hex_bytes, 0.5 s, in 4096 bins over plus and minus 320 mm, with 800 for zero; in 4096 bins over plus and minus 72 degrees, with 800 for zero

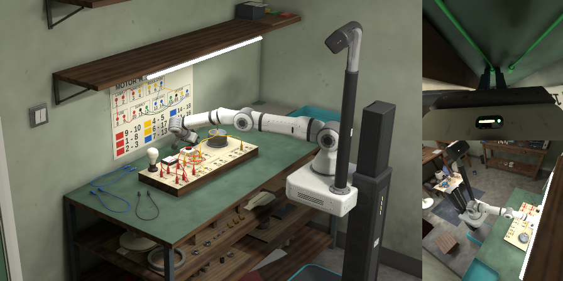R -69 1321 2956, 42 72 56, -80 0 60, 12. Base. Camera 1337, 0 40 92, 100 -1 0

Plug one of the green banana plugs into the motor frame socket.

7727F87618037F97D5FFF800800800
